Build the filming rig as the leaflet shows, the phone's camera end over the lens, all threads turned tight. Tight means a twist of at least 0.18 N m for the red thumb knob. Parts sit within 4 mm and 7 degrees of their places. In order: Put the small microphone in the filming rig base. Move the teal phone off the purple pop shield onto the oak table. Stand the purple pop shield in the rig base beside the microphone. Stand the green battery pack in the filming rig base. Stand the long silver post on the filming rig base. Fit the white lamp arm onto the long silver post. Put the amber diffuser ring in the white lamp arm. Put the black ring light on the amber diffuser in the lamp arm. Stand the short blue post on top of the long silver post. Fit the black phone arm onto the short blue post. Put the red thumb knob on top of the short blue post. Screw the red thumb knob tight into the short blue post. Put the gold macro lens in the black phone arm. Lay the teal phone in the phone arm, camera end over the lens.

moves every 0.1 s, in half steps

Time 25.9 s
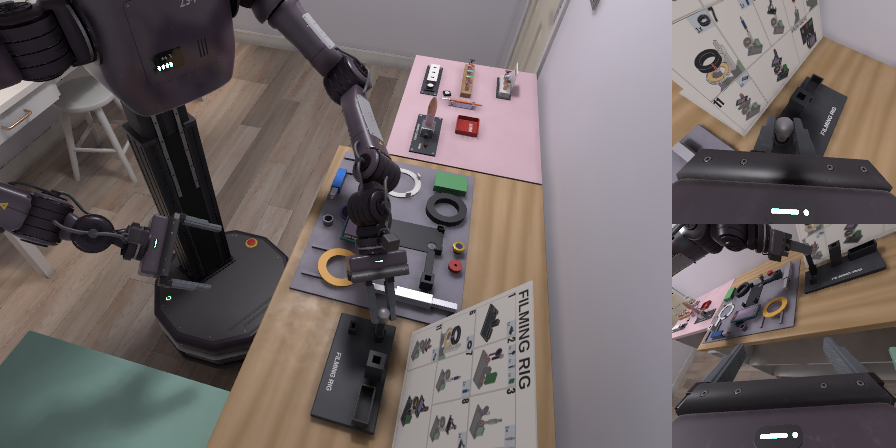C548 R443675379586550515493539408110e325591366 L527686351515566427402498478023e508635479

L499510506500502500500
L500512504
hold
L500514504
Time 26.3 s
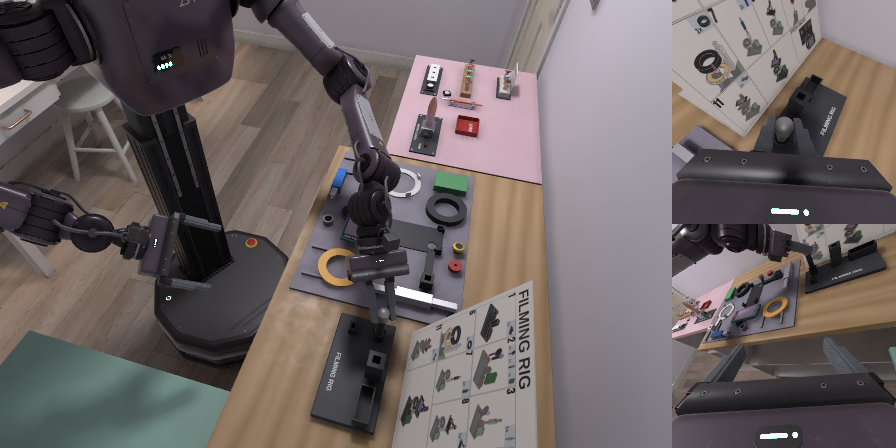C548 R443675379586549515493539408110e326591366 L527686351515565426402498479023e508635479

hold
L501500503500500500500
hold
hold
hold
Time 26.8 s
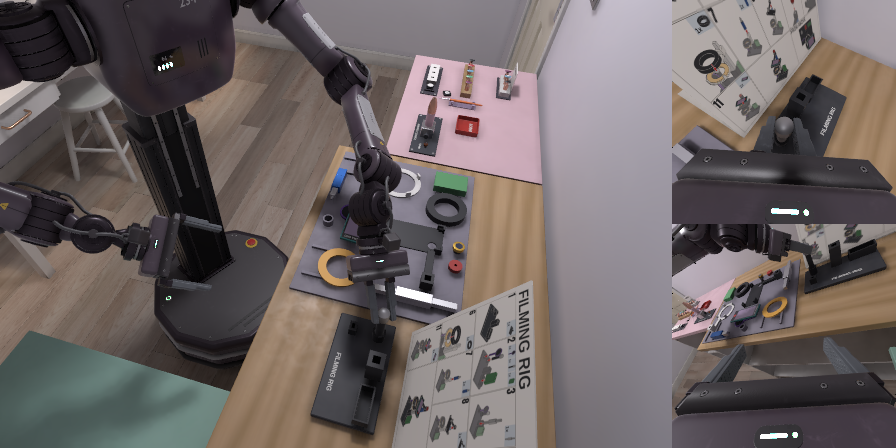C548 R443676379586550515493539408110e325591366 L527686351514566426402497479023e508635479

hold
L501500503500500500516
hold
hold
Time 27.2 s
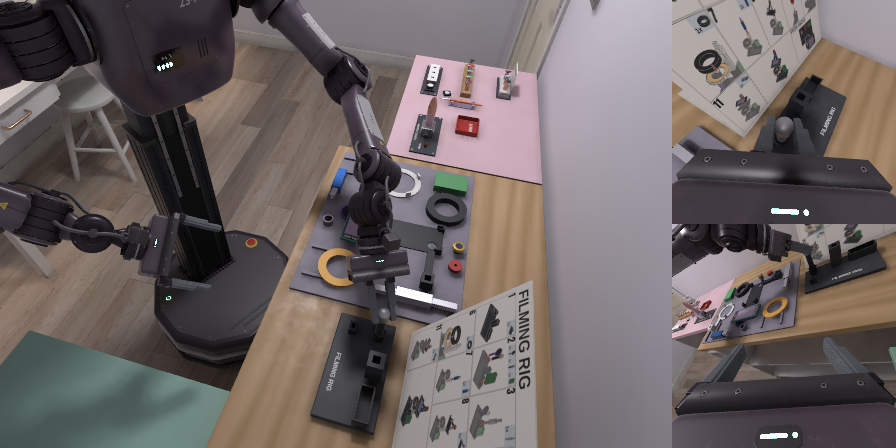C548 R443675379586550515493539408110e325591367 L527686351514566426402497479023e508635479

hold
hold
L497496501
hold
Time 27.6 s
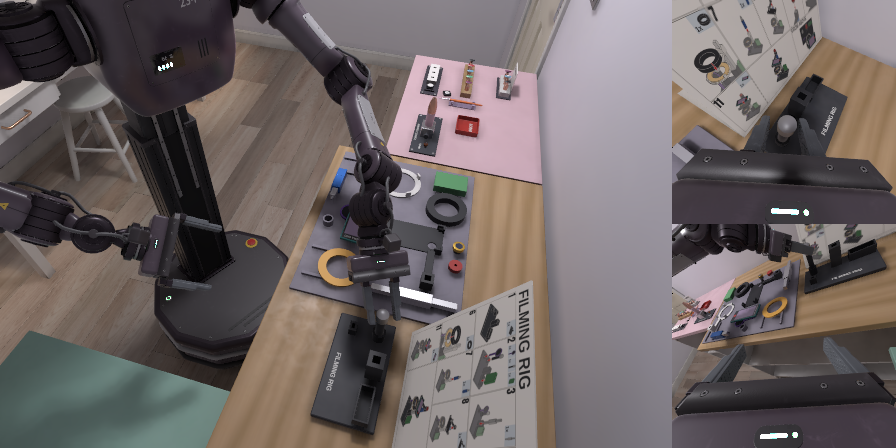C548 R443676379586550515493539408110e325591367 L527686351514566426402498479039e508635479

L496488514
L494474528
L494464543500498500500
L492458553500494504500
